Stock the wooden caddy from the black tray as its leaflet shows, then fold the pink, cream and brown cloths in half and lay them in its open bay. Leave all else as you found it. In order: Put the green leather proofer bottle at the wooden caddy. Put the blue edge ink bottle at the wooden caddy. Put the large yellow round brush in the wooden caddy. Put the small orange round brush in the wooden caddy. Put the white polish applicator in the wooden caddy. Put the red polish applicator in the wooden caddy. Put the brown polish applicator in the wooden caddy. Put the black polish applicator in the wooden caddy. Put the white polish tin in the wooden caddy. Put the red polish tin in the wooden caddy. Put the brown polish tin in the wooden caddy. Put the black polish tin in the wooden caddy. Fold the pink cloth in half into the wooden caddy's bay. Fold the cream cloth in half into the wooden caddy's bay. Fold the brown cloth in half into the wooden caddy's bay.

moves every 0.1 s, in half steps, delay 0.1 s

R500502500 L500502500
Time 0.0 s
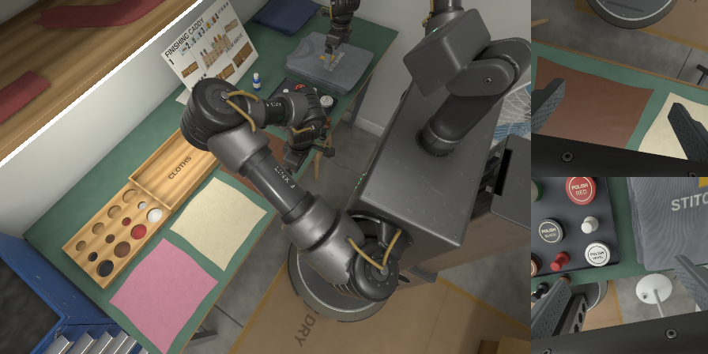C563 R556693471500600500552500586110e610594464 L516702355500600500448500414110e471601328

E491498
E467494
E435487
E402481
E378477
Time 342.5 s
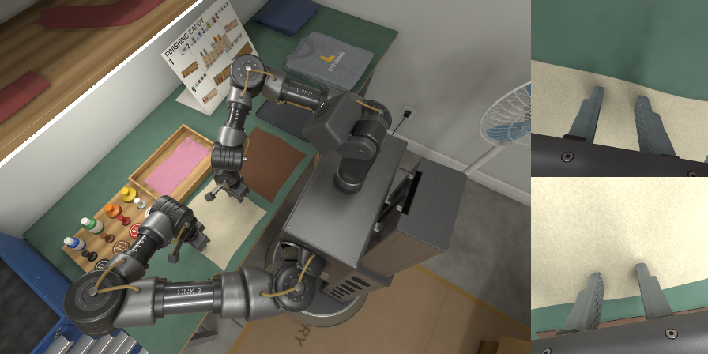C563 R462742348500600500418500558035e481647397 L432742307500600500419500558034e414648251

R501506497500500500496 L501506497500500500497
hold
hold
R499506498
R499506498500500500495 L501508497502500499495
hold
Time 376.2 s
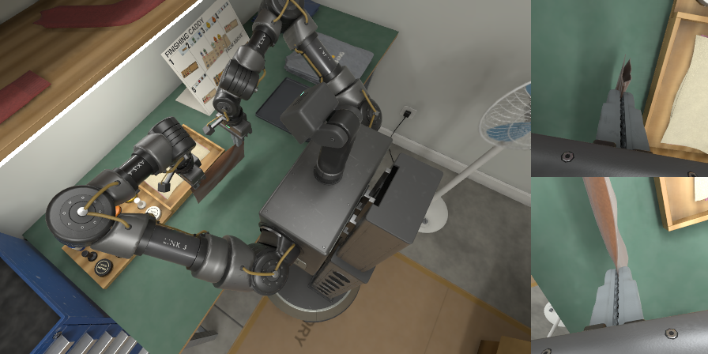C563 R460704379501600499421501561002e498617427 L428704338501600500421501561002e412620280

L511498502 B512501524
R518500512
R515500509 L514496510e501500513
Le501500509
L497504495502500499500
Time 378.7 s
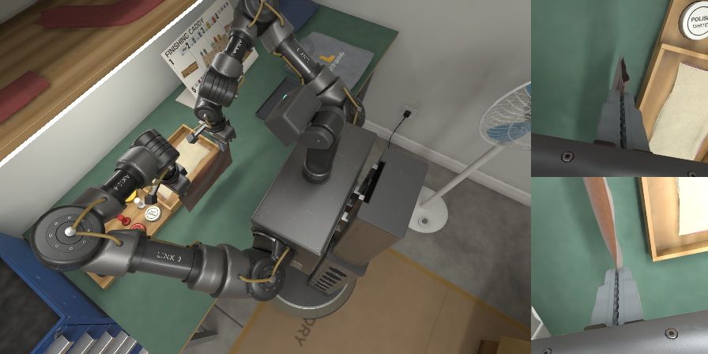C563 R453706380500600500419500558002e490618427 L424706338500600500418500558002e413618277

R475520513 L475520513
R472522516 L472522516
R470524517 L470524517
R469524518 L470524519
R471524518 L470524519
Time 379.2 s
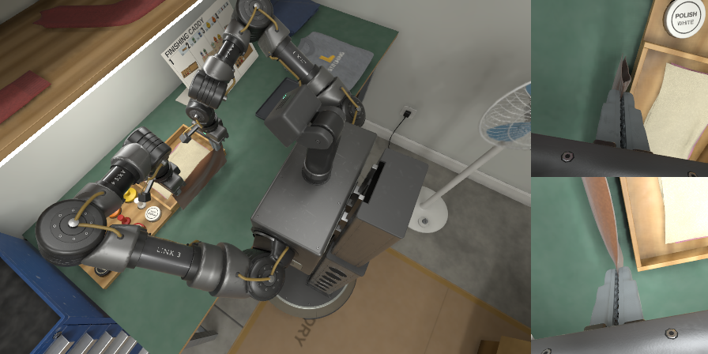C563 R446711384500600500418500558002e487622427 L416711342500600500418500558002e410622281

R470522519 L470522519
R471522521 L471522521
R471522521 L471522521
R471522521 L471522521
R471522521 L471522521
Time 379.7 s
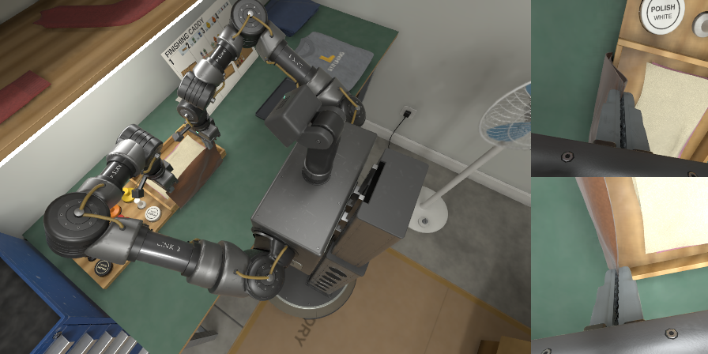C563 R438716389500600500419500558002e484627428 L408716347500600500418500558002e408626286

R471524521 L471522521
R471522521 L471524521
R471522521e483520492 L472522523
R472522520e482520490 L472522523
R472522520e482524490 L472522520
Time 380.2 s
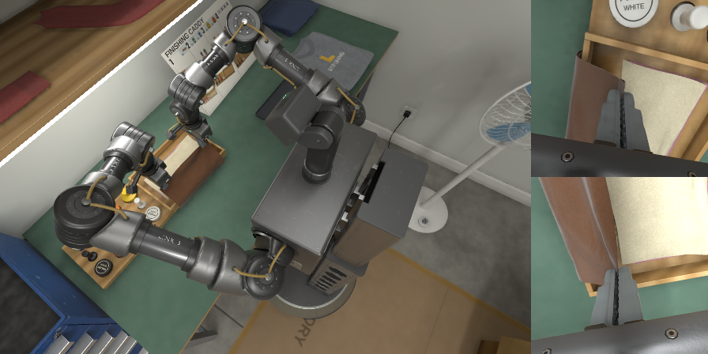C563 R430722395500600500418500558002e481631427 L400722353501600500418500558002e407631293

R471524521e479528490 L471524521
R471524521e479528490 L471524521
R471524521e478528488 L471522521
R473524522e480528487 L472522520
R472522520 L472524520
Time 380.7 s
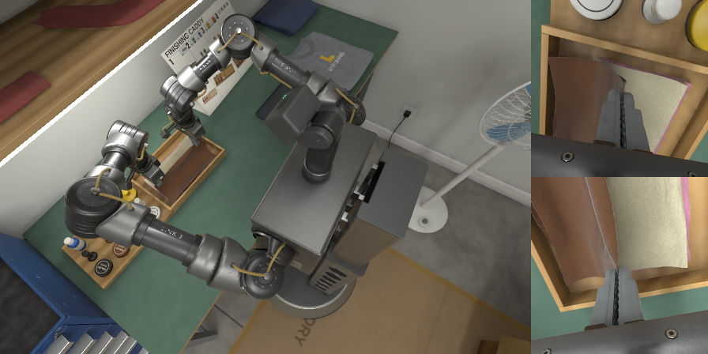C563 R422727400500600500418500558002e477636425 L392727358501600500418501558002e407636299

R472524520 L472524520
R472524520 L473524522
R473524522 L472524520
R474522519 L474522519
R476520518 L476520518
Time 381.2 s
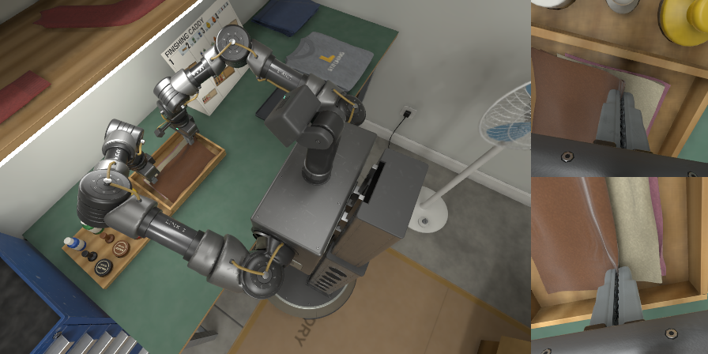C563 R414733406500600500418500558002e473641422 L385733364501600500418501558002e408642307

R479516516 L479516516
R483512514 L481512512
R488508510 L488508510
R493506507 L492506505
L498504501
